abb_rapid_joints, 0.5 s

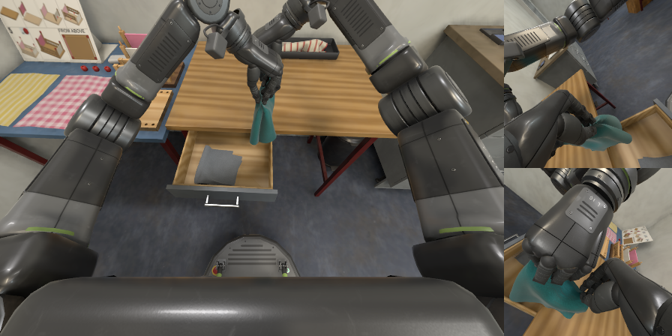R joints 92 17 -60 59 98 -85 -46, 593 -32 993, 3 2 -100, 5 100 2, 0, tips 15 37 124, 23 50 126, 4 49 126, -13 47 122, -28 49 110. L joints 83 15 -52 87 87 -87 -23, 492 -30 993, 3 -1 -100, -3 100 -1, 0, tips 14 -33 125, 22 -48 125, 4 -50 126, -13 -47 122, -28 -48 109. Torso joints 220. Base. Head 0 54. Camera 119 1 1289, 49 0 -87, 0 -100 0
T_ROB_R: MoveAbsJ [92.1,16.6,-60.2,59.4,97.9,-84.5,-45.6], vmax, fine, tool0;
T_ROB_R: g_MoveTo 0.0;
T_ROB_R: Set_thumb [15.4,37.0,124.0];
T_ROB_R: Set_index [22.6,49.7,125.5];
T_ROB_R: Set_middle [3.7,48.9,125.5];
T_ROB_R: Set_ring [-12.7,47.3,121.8];
T_ROB_R: Set_little [-27.7,49.1,109.6];
T_ROB_L: MoveAbsJ [82.9,15.5,-52.3,86.6,87.0,-87.0,-23.1], vmax, fine, tool0;
T_ROB_L: g_MoveTo 0.1;
T_ROB_L: Set_thumb [14.5,-33.4,125.3];
T_ROB_L: Set_index [21.6,-47.6,124.7];
T_ROB_L: Set_middle [4.0,-49.6,125.8];
T_ROB_L: Set_ring [-12.6,-47.0,121.5];
T_ROB_L: Set_little [-28.0,-48.5,109.3];
Set_torso [220.1];
Set_base [0.0,0.0,0.0];
Set_head [0.0,54.4];

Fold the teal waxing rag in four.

T_ROB_R: MoveAbsJ [92.1,16.5,-60.2,58.9,97.9,-84.6,-46.0], vmax, fine, tool0;
T_ROB_R: Set_thumb [16.9,51.6,119.1];
T_ROB_R: Set_index [20.5,40.3,122.3];
T_ROB_R: Set_middle [4.6,45.2,123.6];
T_ROB_R: Set_ring [-12.7,48.1,121.6];
T_ROB_R: Set_little [-27.7,49.5,109.6];
T_ROB_L: MoveAbsJ [83.0,15.3,-52.4,86.2,87.0,-86.9,-23.3], vmax, fine, tool0;
T_ROB_L: g_MoveTo 0.0;
T_ROB_L: Set_thumb [16.4,-53.4,118.6];
T_ROB_L: Set_index [20.1,-40.3,122.0];
T_ROB_L: Set_middle [4.3,-45.4,123.6];
T_ROB_L: Set_ring [-12.5,-46.6,121.3];
T_ROB_L: Set_little [-27.9,-49.2,109.3];
Set_base [-55.1,96.6,-1.5];
